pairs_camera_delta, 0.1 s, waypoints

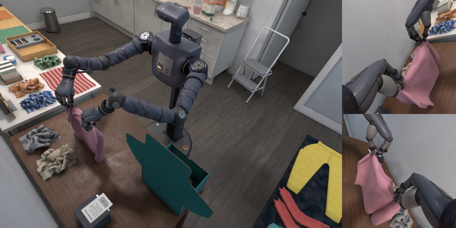R -532 -45 1074, -12 82 56, -5 55 -83, 0, tips 16 35 125, 22 49 125, 6 50 125, -13 47 122, -27 49 110. L -396 54 997, -30 69 66, 94 10 32, 0, tips 16 -34 123, 22 -47 125, 4 -44 124, -12 -47 122, -27 -49 109. Base. Camera 1057, 11 -70 -71

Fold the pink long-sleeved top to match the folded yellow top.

R: position x=+8 y=+4 z=+20 rotation rx=+0.9 ry=+0.8 rz=+0.2 thumb thumb_x=+5 thumb_y=+44 thumb_z=-25 index index_x=-4 index_y=-25 index_z=-14 middle middle_x=-2 middle_y=-12 middle_z=-7 ring ring_x=+0 ring_y=+0 ring_z=+0 little little_x=+0 little_y=+1 little_z=+0 | L: position x=+9 y=+4 z=+21 rotation rx=+0.6 ry=+0.4 rz=-1.1 thumb thumb_x=+4 thumb_y=-38 thumb_z=-20 index index_x=-4 index_y=+22 index_z=-12 middle middle_x=+2 middle_y=+9 middle_z=-5 ring ring_x=+0 ring_y=+0 ring_z=+0 little little_x=+0 little_y=-1 little_z=+0 | base forward=+0 left=+0 turn_left=+0.0
